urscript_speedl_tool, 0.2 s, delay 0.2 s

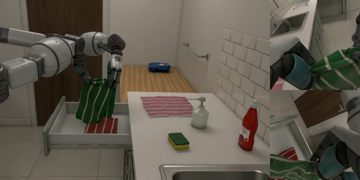R -236 408 1286, 42 90 14, -36 2 93, 0, tips 22 49 151, 29 69 154, 6 69 153. L -116 441 1330, -22 97 -11, -40 1 92, 1, tips 22 -49 151, 30 -70 154, 6 -70 153. Base. Camera 1503, 2 33 94, 100 -5 0

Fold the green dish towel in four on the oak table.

speedl(in_tool([0.015, -0.009, 0.017, 0.16, -0.18, 0.27]), a=5) # right
rq_move(254) # right
set_thumb([0.000, 0.000, 0.000]) # right
set_index([0.000, 0.000, 0.000]) # right
set_middle([0.000, 0.000, 0.000]) # right
speedl(in_tool([0.004, -0.040, -0.019, -0.05, -0.37, 0.26]), a=5) # left
rq_move(255) # left
set_thumb([0.000, 0.000, 0.000]) # left
set_index([0.000, 0.000, 0.000]) # left
set_middle([0.000, 0.000, 0.000]) # left
set_base([0.000, 0.000, 0.00])
